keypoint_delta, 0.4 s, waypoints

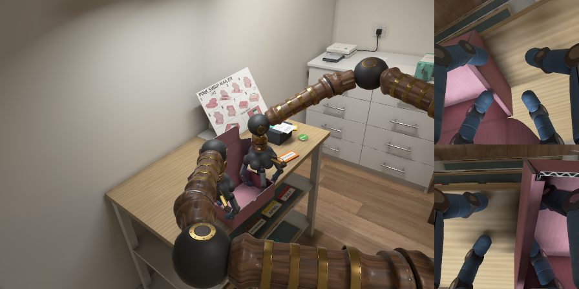R 104 861 1020, 2 100 3, -100 2 -1, 72, tips 0 -46 179, 46 1 179, -1 46 179, -46 0 179. L -83 799 806, -8 99 15, -41 10 -91, 69, tips 0 46 179, 46 1 179, -1 -42 176, -46 0 179. Base. Camera 1683, -5 54 84, 100 10 0

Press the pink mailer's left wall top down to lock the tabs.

R502519501526494507493504506t500501500i513484504m492517504r500500500 L499514503493498476505505502t500500500i501498500m505486509r500500500 B500500500
